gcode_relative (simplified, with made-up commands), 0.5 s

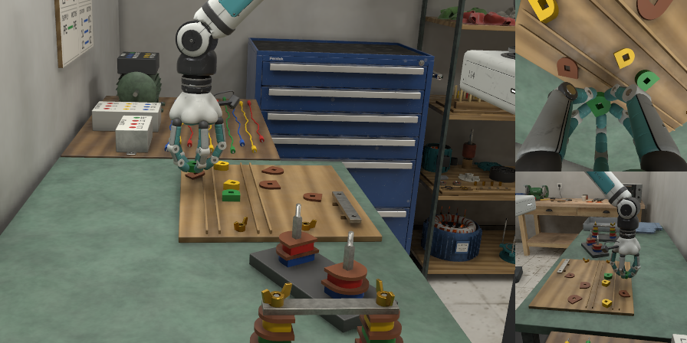R 678 -161 70, 0 0 -100, 29 96 1, 31, tips 0 -25 147, 21 -7 146, 12 17 146, -14 20 146, -22 -7 147. Base. Camera 671 1071 451, -9 -95 -31, -100 9 4

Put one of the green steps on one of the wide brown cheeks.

G91 G1 X-1.8 Y3.1 Z20.7 A0.0 B0.1 C-1.0 S16.4
